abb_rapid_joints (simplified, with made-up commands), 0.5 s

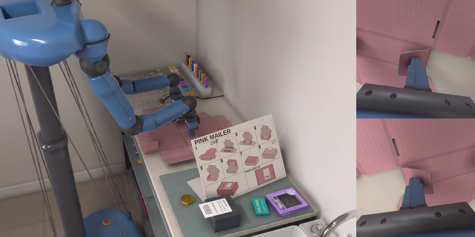R joints -11 15 81 8 -86 19, 551 -95 50, 14 16 -98, 13 97 18, 0. L joints -10 21 71 10 -85 3, 575 86 48, 9 -19 -98, 13 98 -18, 0. Torso joints 831. Base. Camera -220 -1601 1238, 35 76 -54, 90 -43 -2
T_ROB_R: MoveAbsJ [-10.8,14.9,80.7,7.7,-85.8,19.3], v10, fine, tool0;
T_ROB_R: g_MoveTo 0.0;
T_ROB_L: MoveAbsJ [-10.4,21.0,71.5,9.8,-85.4,3.4], v10, fine, tool0;
T_ROB_L: g_MoveTo 0.0;
Set_torso [830.6];
Set_base [0.0,0.0,0.0];

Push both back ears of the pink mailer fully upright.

T_ROB_R: MoveAbsJ [-16.2,22.2,64.5,-0.4,-83.0,23.9], v150, fine, tool0;
T_ROB_R: g_MoveTo 0.2;
T_ROB_L: MoveAbsJ [-16.2,26.9,56.8,0.8,-80.4,8.8], v150, fine, tool0;
Set_base [0.1,0.0,0.0];
